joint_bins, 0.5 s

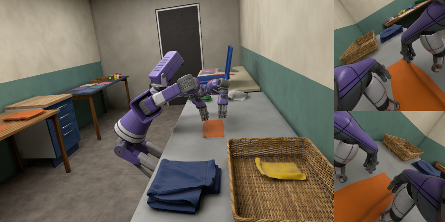R joints 154 19 -105 124 -87 107 -16, 436 -70 89, 10 3 -99, 45 -89 2, 60, tips 15 10 124, 21 84 125, 4 84 125, -13 85 122. L joints 118 20 -65 80 102 -79 -29, 543 -42 90, -11 -3 -99, -4 100 -3, 60, tips 15 -9 124, 21 -84 125, 4 -84 125, -12 -85 121. Torso joints 256. Base. Camera 561 -1602 608, -23 93 -28, 97 20 -12

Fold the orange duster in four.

122 107 106 107 137 114 161 159 128 128 128 128 128 128 128 128 128 128 128 128 118 110 125 104 137 113 78 160 128 128 128 128 128 128 128 128 128 128 128 128 128 128 128 128
